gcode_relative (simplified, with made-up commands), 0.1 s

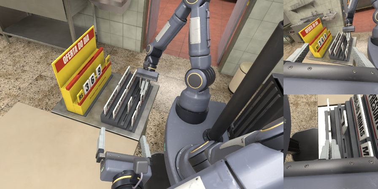R 314 -214 108, 12 64 -76, 98 -18 1, 4. L 336 210 367, 25 -95 -19, -92 -16 -37, 110. Base. Camera 287 468 829, 3 -68 -73, -99 -13 8

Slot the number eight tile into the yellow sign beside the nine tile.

T1 G91 G1 X0.5 Y-0.1 Z19.5 A0.0 B0.0 C0.0 S0.1
